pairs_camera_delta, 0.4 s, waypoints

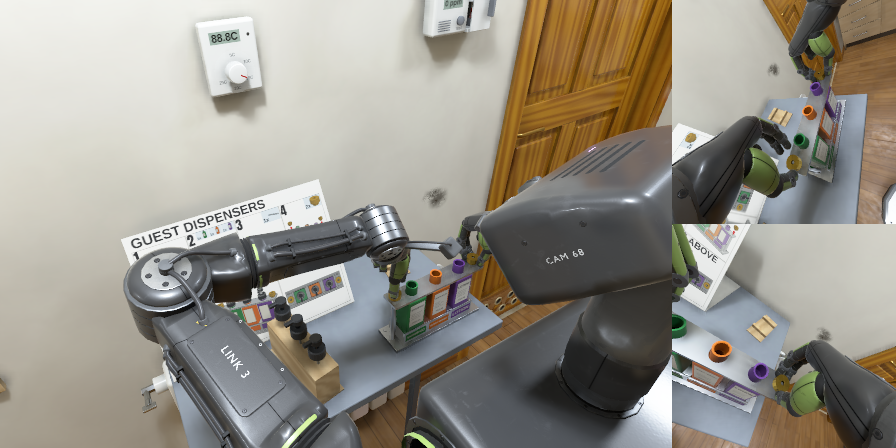R 295 72 890, 3 82 58, -43 -51 74, 16, tips 10 32 124, 24 62 125, 7 63 125, -10 43 56, -22 42 51. L 116 115 796, 3 82 57, -27 56 -79, 31, tips 15 -24 124, 24 -70 125, 6 -70 125, -10 -40 66, -21 -39 60. Base. Camera 1625, -4 -82 -58

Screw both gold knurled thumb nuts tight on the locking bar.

R: position x=+0 y=+1 z=+0 rotation rx=-1.1 ry=-18.6 rz=-13.2 grip=+18 thumb thumb_x=+2 thumb_y=-10 thumb_z=+0 index index_x=+0 index_y=+10 index_z=+0 middle middle_x=+0 middle_y=+10 middle_z=+0 ring ring_x=+0 ring_y=-2 ring_z=+2 little little_x=+1 little_y=-2 little_z=+2 | L: position x=+0 y=+0 z=+0 grip=+1 thumb thumb_x=+0 thumb_y=+0 thumb_z=+0 index index_x=-1 index_y=+0 index_z=+0 middle middle_x=+0 middle_y=+0 middle_z=+0 ring ring_x=+0 ring_y=+0 ring_z=+0 little little_x=+0 little_y=-1 little_z=-1 | base forward=+0 left=+0 turn_left=+0.0
